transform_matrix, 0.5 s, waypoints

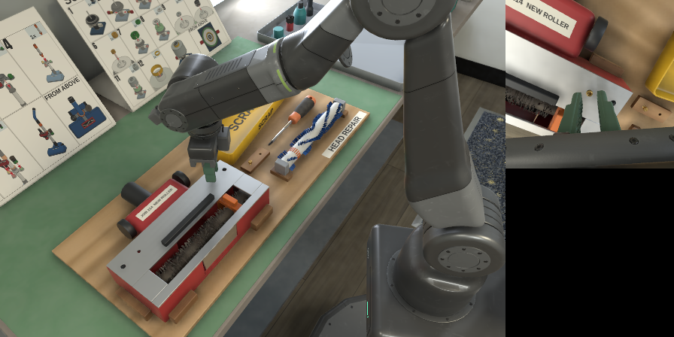R 518 -106 968, 0 0 -100, 11 -99 0, 19. Base. Camera 306 434 1600, 15 -66 -74, -98 -19 -3
matrix: 0.994 0.111 -0.003 0.518 0.111 -0.994 -0.004 -0.106 -0.003 0.004 -1.000 0.968; gripper: 0.019
base: 0.000 0.000 0.000

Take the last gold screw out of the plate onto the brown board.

matrix: 0.994 0.111 0.003 0.518 0.111 -0.994 -0.001 -0.107 0.003 0.001 -1.000 0.953; gripper: 0.000
